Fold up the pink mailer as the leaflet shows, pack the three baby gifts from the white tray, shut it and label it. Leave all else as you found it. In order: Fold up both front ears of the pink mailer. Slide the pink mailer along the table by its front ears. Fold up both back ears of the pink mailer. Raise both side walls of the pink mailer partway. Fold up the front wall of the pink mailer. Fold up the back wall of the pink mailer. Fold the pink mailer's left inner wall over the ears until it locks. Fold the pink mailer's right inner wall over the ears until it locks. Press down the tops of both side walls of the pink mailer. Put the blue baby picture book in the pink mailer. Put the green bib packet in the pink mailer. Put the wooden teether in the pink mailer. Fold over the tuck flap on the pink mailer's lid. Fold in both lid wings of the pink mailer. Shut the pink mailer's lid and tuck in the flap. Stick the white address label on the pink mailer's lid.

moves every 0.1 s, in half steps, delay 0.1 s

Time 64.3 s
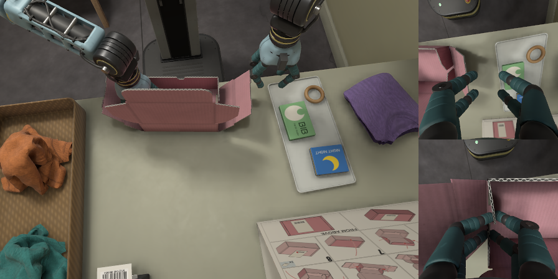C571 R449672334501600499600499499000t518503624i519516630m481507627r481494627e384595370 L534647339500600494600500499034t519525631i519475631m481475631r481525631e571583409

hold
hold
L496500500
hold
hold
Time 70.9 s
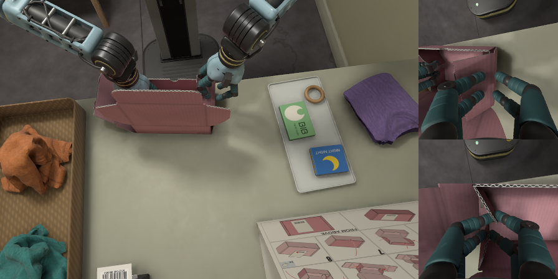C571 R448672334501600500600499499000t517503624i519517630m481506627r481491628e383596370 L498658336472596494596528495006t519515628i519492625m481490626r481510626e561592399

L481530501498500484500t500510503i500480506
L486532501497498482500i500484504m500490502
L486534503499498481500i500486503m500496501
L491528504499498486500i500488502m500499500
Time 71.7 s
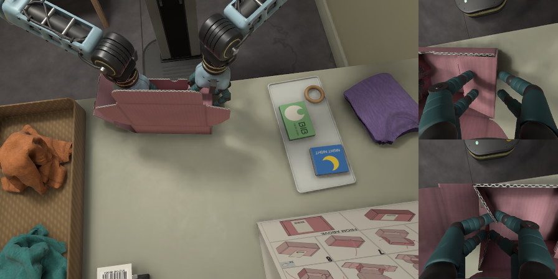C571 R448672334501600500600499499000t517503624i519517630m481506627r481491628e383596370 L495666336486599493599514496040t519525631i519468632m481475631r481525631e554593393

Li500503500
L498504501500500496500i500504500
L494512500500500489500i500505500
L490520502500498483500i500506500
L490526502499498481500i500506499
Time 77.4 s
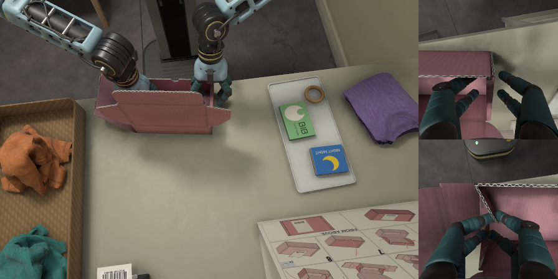C571 R448672334501600500600499499000t517503623i519517630m481506627r481492628e383595370 L497671339499595468600500497033t519525631i519475631m481475631r481524631e557591395

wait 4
L501500502
hold
hold
hold
Lt500495500i500505500m500505500r500495500
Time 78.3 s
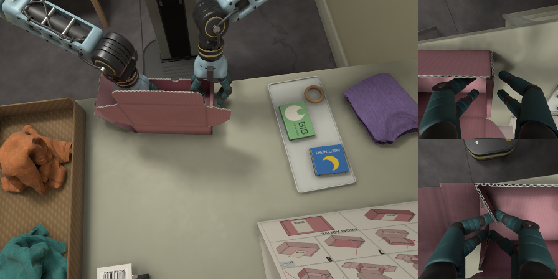C571 R448672334501600500600499499000t517503623i519517630m481506627r481492628e383595370 L497670339499594466600500497033t519525631i519475631m481475631r481524631e558591396

hold
Lt500495500i500505500r500495500
Lt500495500i500505500m500505500r500495500
Lt500495500i500505500m500504500r500495500
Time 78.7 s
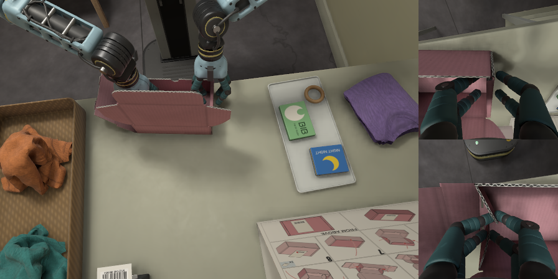C571 R448672334501600500600499499000t517503623i519517630m481506627r481492628e383595370 L497670339499594466600500497023t519519631i519480631m481480631r481520631e558591396

Lt500495500i500505500m500505500r500495500
Lt500495500i500505500m500504500r500495500
Lt500495500i500505500m500504500r500495500
Lt500499500i500505500m500504500r500495500
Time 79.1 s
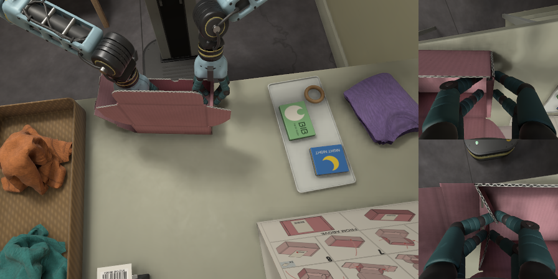C571 R448672334501600500600499499000t517503623i519517630m481506627r481492628e383595370 L497671339499594466600500497012t519514631i519486631m481485631r481514631e558591396

Li500505500m500504500r500499500
Li500505500m500504500r500501500
Li500500499m500504500
Lm500505500
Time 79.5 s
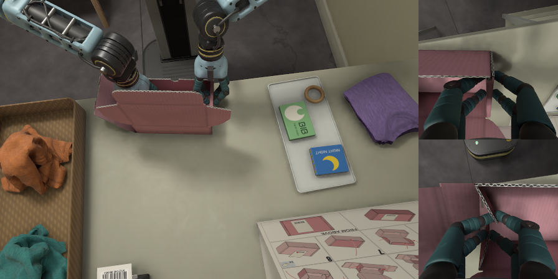C571 R448672334501600500600499499000t517503623i519517630m481506627r481492628e383595370 L497670339499594466600500497008t519514631i519490631m481489631r481514632e558591396

Li500502499m500501500r500498499
Lt500496499i500506499m500503499r500494498
Li500506499m500503498
hold
hold
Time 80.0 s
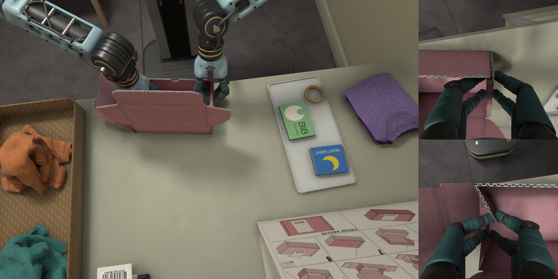C571 R448672334501600500600499499000t517503623i519517630m481506627r481492628e383595370 L497670339499594466600500497006t519513631i519491631m481490631r481513631e558591396

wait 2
R494508502t501509493i500487496m500493497r500508496 Lt500495498i500507497m500507497r500493497
R492508501t500502498i500497499m500498499r500502499 Lt500488495i500518491m500517492r500482492
R490508502t500498500i500501500m500502500r500498500 Lt500481490i500528483m500527484r500472484
R490502502t500496501i500503500m500503500r500496500 Lt500478488i500532478m500531479r500468480
R493478509496502501500t500490503i500506500m500507501r500493501 Li500532478
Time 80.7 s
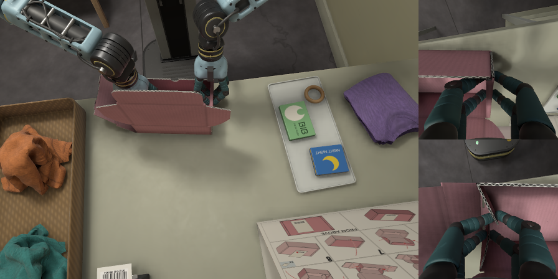C571 R447672334501600500600499499001t517502623i519519631m481508627r481490628e383595370 L497671339499594466600500497003t519511630i519492631m481491630r481511630e558591396

R499450515492504501500t501478505i500512500m500516502r500485502
R504426522490504502500t501478506i500508501m500513503r500486503
R508418521490502502500i500502500m500510502r500491502 L502498506500498500500r500469481
R516404509492490501500t501493502i500497500m500505502e499454498 L516500513500492500500
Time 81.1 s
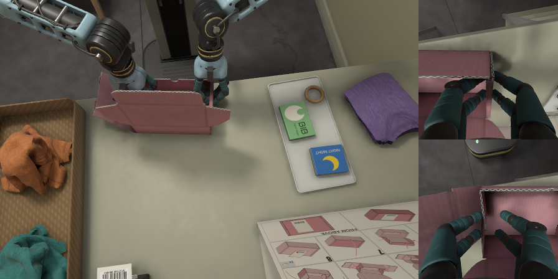C571 R447664336500600495600499497031t518480629i519528631m481521629r481477630e380592370 L497671339499594466600500497003t519511630i519492630m481492630r481511630e558591396

R521396494496478500500t500497501i500497500m500503501e511450496 L530502523500482500500e509496507
R499408486498472501500 L541502529500476500500e524498518
R463434482500478500500 L545504532500476500500
R417466485500486500500t500499500 L533506524500482500500
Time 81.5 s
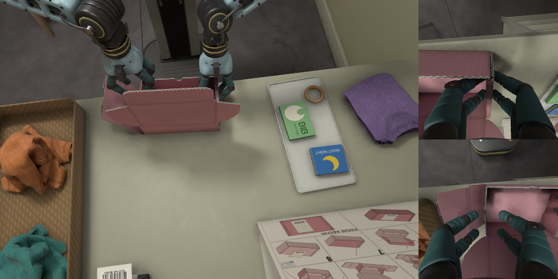C571 R449649335501600492600500508033t518476631i519525631m481524631r481476631e379585370 L502671342503594466600500507003t519511630i519492630m481492630r481511630e560590398

R387488486 L516510513
R368502487
R370506486e418502549 L501510502
R408506490
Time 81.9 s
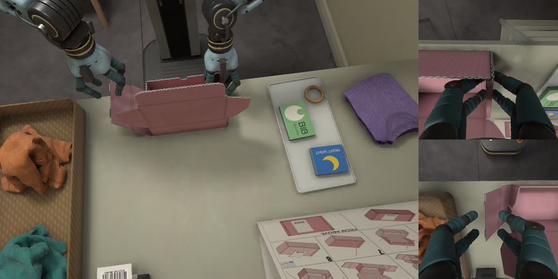C571 R430646333502600492599499513034t518475631i519525631m481524631r481476631e367584376 L504671345505594466599500513003t519511630i519492630m481492630r481511630e563591400

hold
R487502501
hold
hold
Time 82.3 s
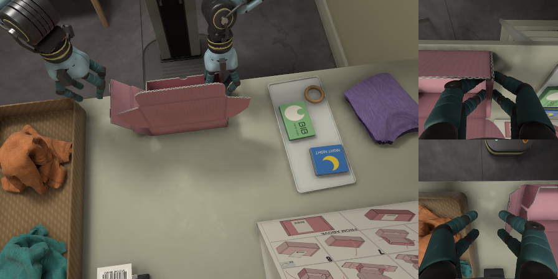C571 R422647331502600493599499513034t518475631i519525631m481524631r481476631e360584380 L504671345505594466599500513003t519511630i519492630m481492630r481511630e563590400

hold
hold
R503498501
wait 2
R496524500501502502500
R491548499
R491566499 Lt500480489i500532477
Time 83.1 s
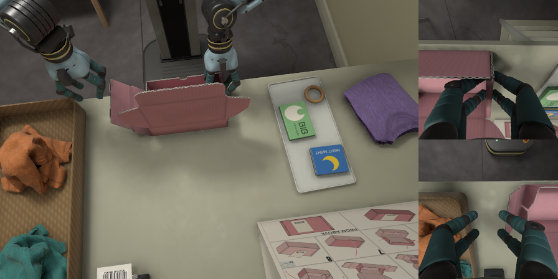C571 R422647331501600493599500513034t518475631i519525631m481524631r481476631e360584380 L504671345505594466599500513003t519511630i519492630m481492630r481511630e563590400

R500562500502500499500
R522532502501500491500
R550498506502498482500 L503510501
R569474507501498476500
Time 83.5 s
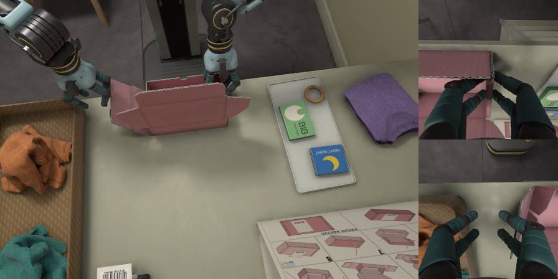C571 R421657331502600494599499512033t518475631i519525631m481524631r481476631e360588380 L504671345505594466599500513003t519511630i519492630m481492630r481511630e563590400

R580470508502498471500e513500490
R583476509504498471500e515504490
R583484509504498471500e517508489
R572496509501498476500e519512488
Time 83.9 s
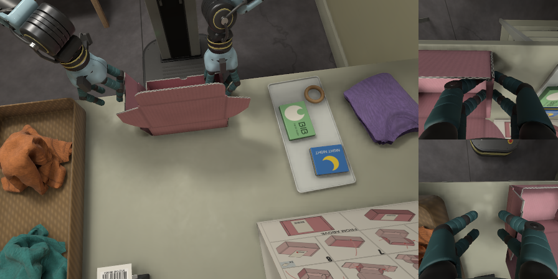C571 R434653333517599495598484513033t518475631i519525631m481524631r481476631e362588378 L504671345505594466599500513003t519511630i519492630m481492630r481511630e563590400

R560506507502500482500e519508488
R547516505501500491500e523510487
R538522504
R531528503
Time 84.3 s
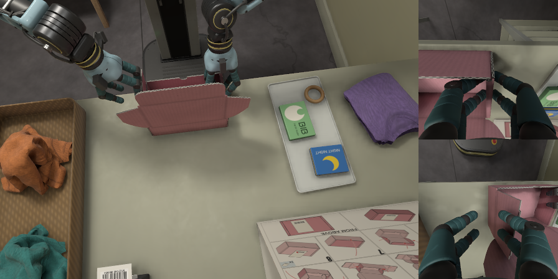C571 R445654334527596497595473513033t518475631i519525631m481524631r481476631e366590376 L504671345505594466599500513003t519511630i519492630m481492630r481511630e563590400

R525532503
R525532503498500505500
R527532504499500509500i500503501m500501501
R532532505498502516500i500504501
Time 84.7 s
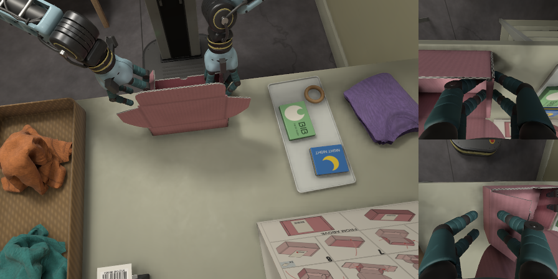C571 R449658335527596497595473513031t518475631i519522630m481524630r481476631e369592374 L505671345505594466599500513003t519511630i519492630m481492630r481511630e563591400

R532536505498502518500i500505501
R529536504496502523500i500506502
R527536503497502525500
R520538503497502525500i500506502
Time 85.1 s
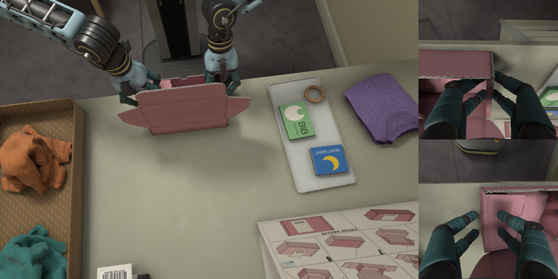C571 R454663335519598496598482513032t518475631i519523630m481525632r481476631e377593371 L505671345505594466599500513003t519511630i519492630m481492630r481511630e563591400

R514538503496502523500
R508540503497500520500
R505540502498500516500i500501500
R503532501i500499500m500500499
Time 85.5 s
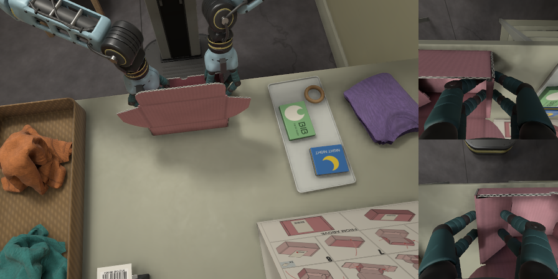C571 R457669336505600494599496512037t518474631i519528632m481525632r481474631e386594369 L505671345505594466599500513003t519511630i519492630m481492630r481511630e563591400

hold
Rt500502500i500495499m500495499r500504500
Rt500506499i500489497m500489498r500510498
Rt500510497i500484495m500484496r500516496
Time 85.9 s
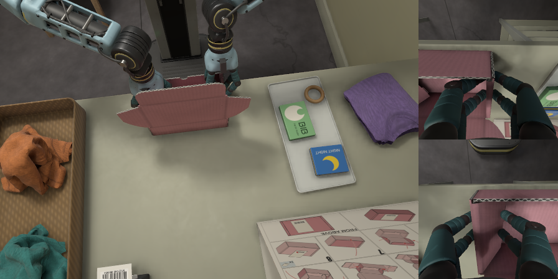C571 R457673336501600493599500512037t518474631i519528632m481525631r481474631e389596369 L505671345505594466599500513003t519511630i519492630m481492630r481511630e563591400

Ri500486496m500486496
R503500501500500500500t500505499i500495499m500494499r500509498
Rt500502500i500503501m500501500r500505499
Rt500500501i500506502m500504501r500502499
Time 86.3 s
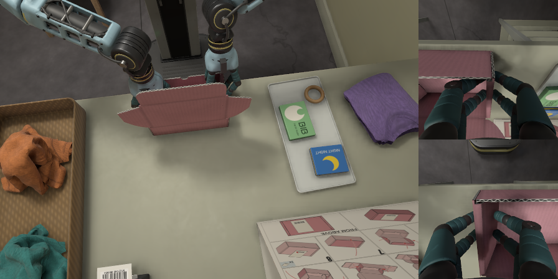C571 R456674335501600493599500512022t518478630i519517629m481515629r481478630e389596369 L505671345505594466599499513003t519512630i519493630m481492630r481511630e563591400

Rt500499500i500507501m500504501r500501499
R503500501i500505501m500504501r500500499
Ri500502500m500504501 Lt500480490m500530480
Rt501500500i500501500r500501500
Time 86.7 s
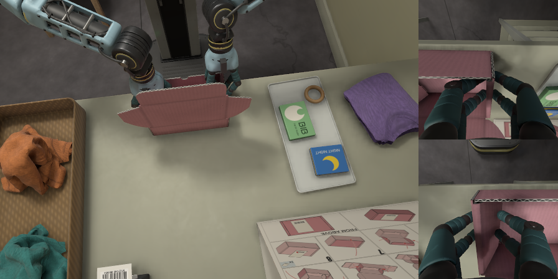C571 R457673336500600493599500512031t518476630i519523630m481520630r481475630e390596369 L505671345505594466599500513003t519512630i519493630m481492630r481511630e563591400

R498502501t500505499i500494498m500496499r500509498
R496504501t500513496i500482494m500483494r500520494
R494506500t500521493i500471488m500471488r500531487
R494508500t500520492i500472487m500472487r500532485
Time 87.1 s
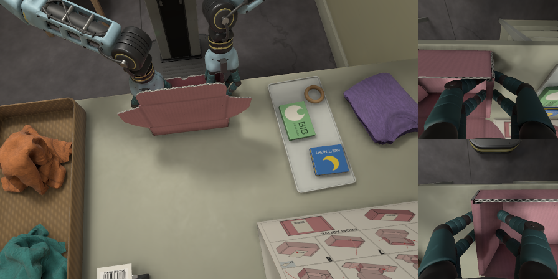C571 R456674336501600493599500512026t519478630i519520629m481519630r481478630e389596369 L505671345505594466599500513003t519512630i519493630m481492630r481511630e563591400

R496508501500500500500i500480491m500480490
R498508501i500485493m500484492
R498508501t500517494i500486494m500484493r500527486 Lt500478489i500530480r500468480
R496510501r500527486
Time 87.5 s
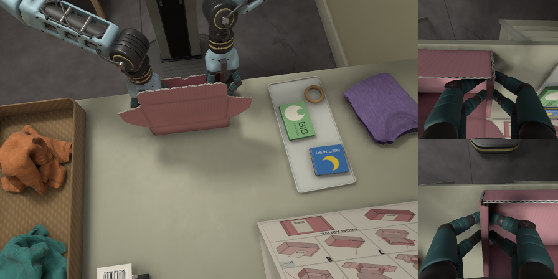C571 R455675335500600493599501512004t519486627i519506625m481506626r481486627e388596369 L505671345505594466599499513003t519512630i519493630m481492630r481511631e563591400

R494512500
R494516500i500483491m500481490
R494518500
hold
